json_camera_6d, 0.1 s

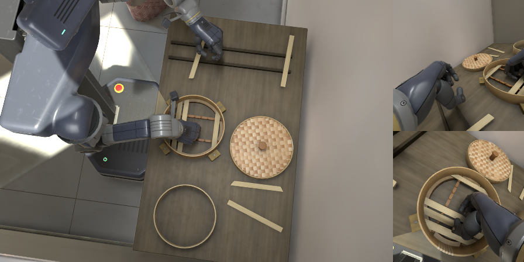R -47 -16 1486, -25 -5 97, 95 19 26, 8, tips 18 30 107, 18 64 108, 7 43 73, -10 41 64, -22 39 59. L 47 -243 1413, 13 67 73, -81 -35 47, 8, tips 18 -30 106, 18 -64 108, 6 -43 74, -10 -40 66, -21 -39 60. Base. Camera 1463, -1 -22 -98
{"right": {"position": [-0.047, -0.016, 1.486], "rotation": [0.200, -0.980, 0.000, 0.947, 0.193, 0.256], "gripper": 0.008, "thumb": [0.018, 0.030, 0.107], "index": [0.018, 0.064, 0.108], "middle": [0.007, 0.043, 0.073], "ring": [-0.010, 0.041, 0.064], "little": [-0.022, 0.039, 0.059]}, "left": {"position": [0.047, -0.243, 1.413], "rotation": [-0.570, 0.656, -0.496, -0.811, -0.349, 0.470], "gripper": 0.008, "thumb": [0.018, -0.030, 0.106], "index": [0.018, -0.064, 0.108], "middle": [0.006, -0.043, 0.074], "ring": [-0.010, -0.040, 0.066], "little": [-0.021, -0.039, 0.060]}, "base": [0.000, 0.000, 0.000]}

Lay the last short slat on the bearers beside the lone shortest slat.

{"right": {"position": [-0.047, -0.016, 1.482], "rotation": [0.200, -0.980, 0.000, 0.947, 0.193, 0.256], "gripper": 0.021, "thumb": [0.017, 0.018, 0.108], "index": [0.017, 0.076, 0.108], "middle": [0.007, 0.043, 0.073], "ring": [-0.010, 0.041, 0.066], "little": [-0.021, 0.039, 0.058]}, "left": {"position": [0.046, -0.243, 1.413], "rotation": [-0.570, 0.656, -0.496, -0.811, -0.349, 0.470], "gripper": 0.008, "thumb": [0.018, -0.030, 0.107], "index": [0.018, -0.064, 0.108], "middle": [0.006, -0.043, 0.074], "ring": [-0.010, -0.040, 0.066], "little": [-0.021, -0.039, 0.060]}, "base": [0.000, 0.000, 0.000]}
